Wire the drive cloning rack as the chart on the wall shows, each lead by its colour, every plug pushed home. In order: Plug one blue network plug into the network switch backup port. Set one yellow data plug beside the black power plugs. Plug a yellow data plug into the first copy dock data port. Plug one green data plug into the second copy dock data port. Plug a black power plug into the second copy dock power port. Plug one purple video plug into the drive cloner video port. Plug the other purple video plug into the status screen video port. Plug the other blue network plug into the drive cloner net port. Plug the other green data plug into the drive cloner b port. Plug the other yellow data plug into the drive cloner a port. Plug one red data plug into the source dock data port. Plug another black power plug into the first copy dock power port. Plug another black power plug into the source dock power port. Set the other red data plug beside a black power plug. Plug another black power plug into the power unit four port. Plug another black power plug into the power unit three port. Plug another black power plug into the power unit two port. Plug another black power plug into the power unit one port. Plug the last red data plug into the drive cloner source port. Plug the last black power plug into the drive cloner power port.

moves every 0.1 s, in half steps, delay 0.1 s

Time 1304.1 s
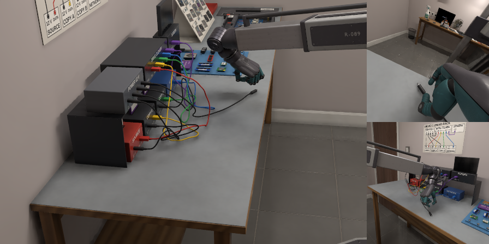C527 R551680681502595531597506475008t517528604i518567605m506536587r492532578l482532570e540626653

R500514500
hold
hold
hold
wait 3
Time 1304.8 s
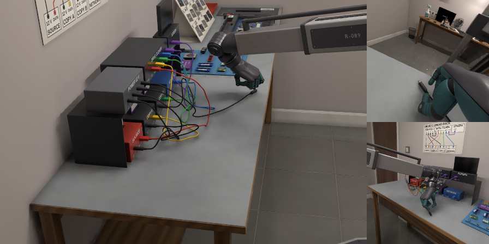C527 R550684680502595531597506475008t517528604i518567605m506536587r492532578l482532570e540629653

R504504502504500497500t500497500i499503500
R507508504506500497500
R510510503511500497500
R511514501512500495500
R511522501512502495500
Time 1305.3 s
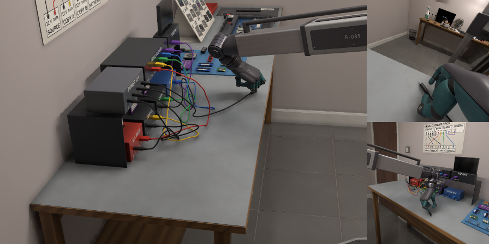C527 R552685681503594534597505475012t517526604i517570605m506536587r492532578l482532570e541631652

R507528504508502498500
R504528502
R502522501
R500512500
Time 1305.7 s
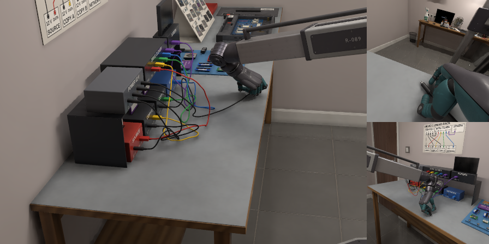C527 R554691682506591540597505475013t517525604i517570605m506536587r492532578l482532570e541637650

hold
R497504501
hold
Rt500502500i500499501
Rt500505500i500496500
hold
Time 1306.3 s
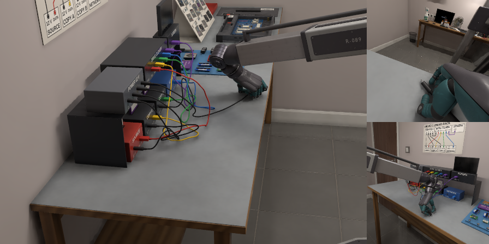C527 R554692682506591540597505475013t517525604i517570605m506536587r492532578l482532570e541638650

Ri500496500
Rt500502500i500496500
Ri500496500
Rt500501500i500496500
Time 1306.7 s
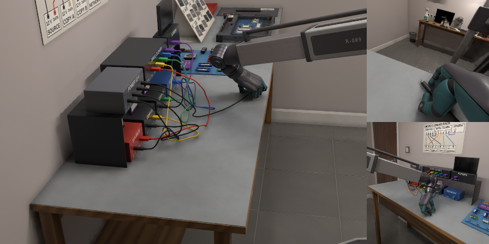C527 R554692682506591540597505475006t517530604i518567605m506536587r492532578l482532570e541638650

Rt500502500i500496500
Rt500503500i500496500
Rt500503500i500496500
Rt501503500i501495499
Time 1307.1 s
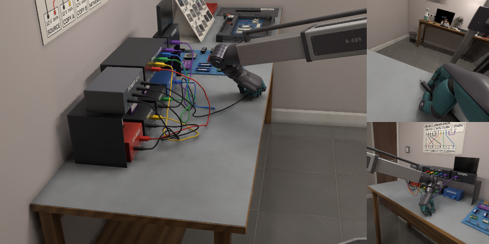C527 R554692682506591540597505475002t517532604i518562604m506536587r492532578l482532570e541639650

Rt500502500i500499500
Rt501505496i501494496m500499498r500499498l500500499
Rt501512492i502488492m500498496r500499496l501499497
Rt501510493i502489493m500498496l502499496
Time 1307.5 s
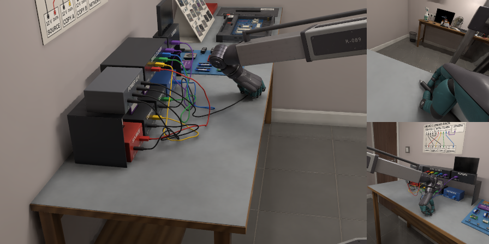C527 R554692682506591540597505475000t517535604i519560604m506536586r492532578l482532570e541639650

Rt501507497i502493497m500498496r500499496l502499496
Rt501508497i501494498m500498496r500499496l502500496
R500502500m500499496r500499496l501499496
R500506500t501508496m500499496r500499496l501499496
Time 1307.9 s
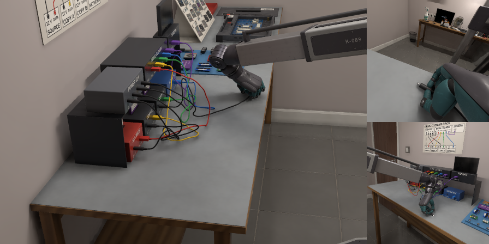C527 R554692682506591540597505475000t518537603i520557602m507533581r492530574l483531565e541639650

Rt501509494i501492496m500499496r500499496l500499496
R499508502t501511493i502490495m500499496r500499496
Rt501513491i502489493m500499496r500499496l500500498
Rt502515490i503487492m500499496r500499496l501501498
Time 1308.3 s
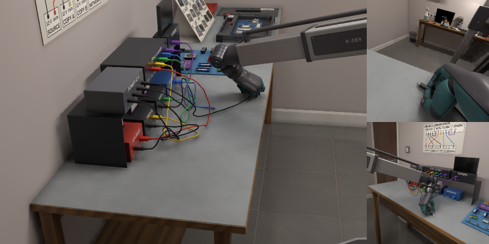C527 R554692682506591540597505475000t518537603i519557602m507532576r492529570l483530560e541639650

Rt502517489i503486491m500500496r500500496
Rt502517488i503485490r500500496l500501499
R502504501i503485490m500501498l500501499
R502494501m500501498r500500497
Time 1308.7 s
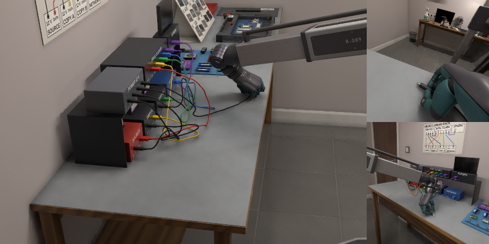C527 R554692681506591540597505475000t518537603i519556602m507532572r492529566l484531558e541639650

R499478502
R499456502501498498500t502516488i503487491
R498436499501494498500t501511492i502491495m500500499r499500498l500500499
R491422491500488500500t501507494i501495497
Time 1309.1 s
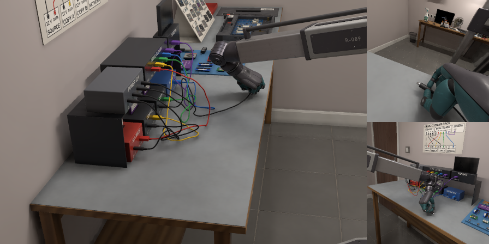C527 R554688682506591541597505475000t518538604i519556603m507533570r492529564l483531556e541635650

R479416480502482501500
R461430463503472499500t501508493i497493496l501500501
R443448449501464498500t501510492i500491495
R434458442501462498500t502512491i502489494
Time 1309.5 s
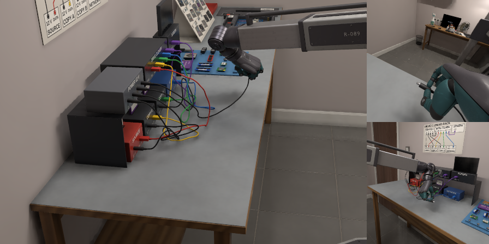C527 R549671677500591542599505489000t518538604i520557603m507532570r492528563l483531555e541621642

R432462441502462501500t501510492i502491495
R434462442502460501500t501509493i502492496
R434462442500460500500t501510492
R434464442500460500500t501512491i501490494
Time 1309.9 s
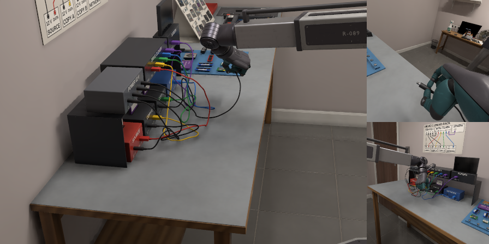C527 R535662665489591541598504517000t518538604i520557603m507532569r492528563l483531556e535613624

R434462442502460501500t501511491
R436462443502460501500t501512491i500489493
R436462443502460501500t502514490i500488492
R433462443502460501500t502516488i500486490
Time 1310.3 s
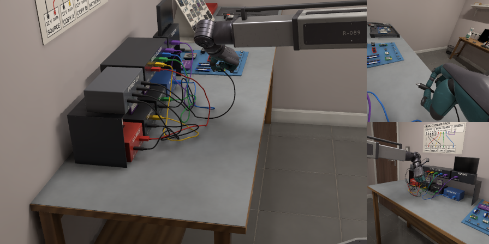C527 R521654652478590537589503545000t518538604i522557603m507532569r492528563l483531556e531607609

R433462443500462500500t503517486i501484489
R433462443499462502500
R435462444501460503500t503520485i503483488
R436462443501460503500
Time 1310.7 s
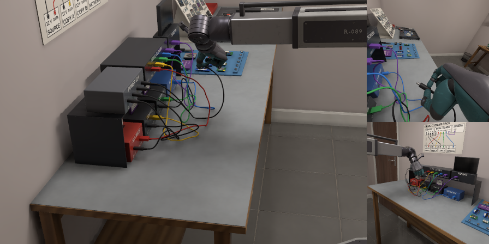C527 R506646639469590530573503568000t518538604i520557603m507532569r492528563l483531556e528600596

R435462444502460501500
R435462444502460501500
R435464444501460503500
R433462443499460502500
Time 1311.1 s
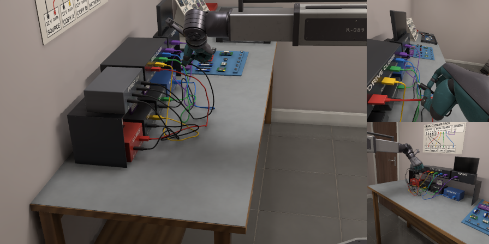C527 R492638626461590521551502586000t518538604i519557603m507532569r492528563l483531556e525593585

R433466448499462502500
R435488465499470502500
R440516486499478502500
R456544501
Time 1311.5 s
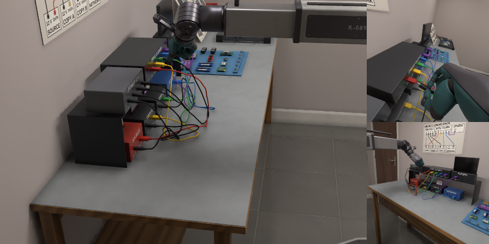C527 R478632615457590510526502596000t518538604i519557603m507532569r492528563l483531556e520588579

R475560512
R488556514
R494540511
R499522506t503519485i503485490
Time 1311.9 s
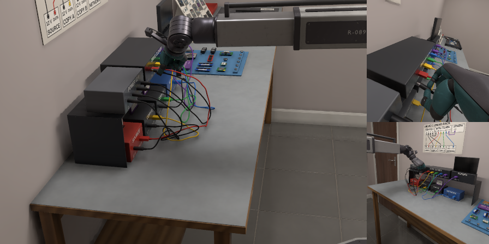C527 R471642615456590507522503598000t518538604i519557603m507532569r492528563l483531556e515597580

R500506504t502515489i502489494
Rt502510492i501493497
hold
hold
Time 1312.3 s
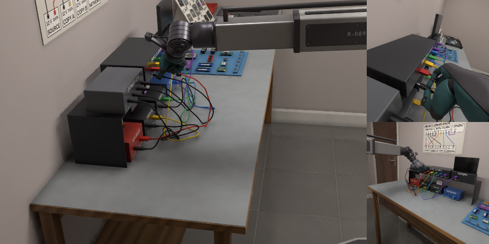C527 R471645616456589507522503598000t518538604i520557604m507532569r492528563l483531556e515599581

hold
hold
R494502503499500497500
R489504503500498496500
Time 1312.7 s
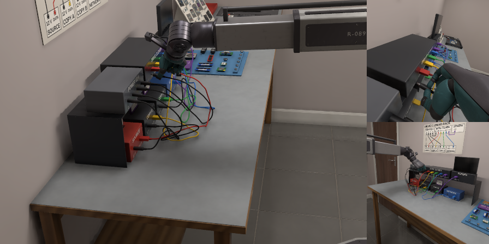C527 R471645616456589507522503598000t518538604i519557604m507532569r492528563l483531556e515599581

R487502502
R489500503
R491500504
R493500505
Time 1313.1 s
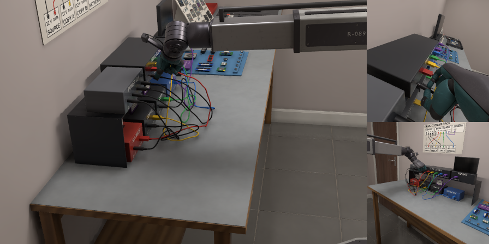C527 R469645616458590507521502598000t518538604i519557604m507532569r492528563l483531556e512599581

Rt502512491i502490495
Rt502514490i502488493
Rt502516488i503487491
Rt503518487i503485490
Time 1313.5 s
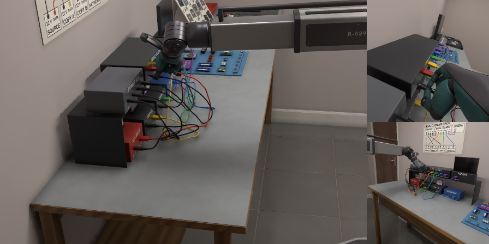C527 R468645616458590507521502598000t518538604i520557604m507532569r492528563l483531556e511599581

Rt502517488
Rt502512491i501490494
Rt502511492i502491495
Ri502492495
